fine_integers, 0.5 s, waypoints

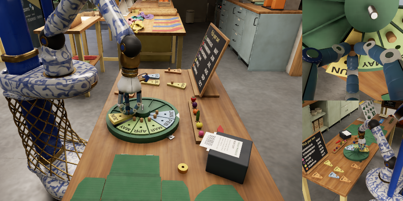R 517 -192 63, -6 -8 -100, 57 -82 3, 7, tips 0 -12 146, 10 5 147, -10 6 146. Base. Camera 824 -860 527, -26 83 -50, 95 30 0
51712,-19248,6317,29420,9114,-1224,669,0,-1174,14595,970,518,14650,-975,571,14613,0,0,0

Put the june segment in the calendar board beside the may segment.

51643,-19415,4961,29630,8614,-1060,0,0,196,13888,-920,-481,13453,813,-423,13427,20,-5,2
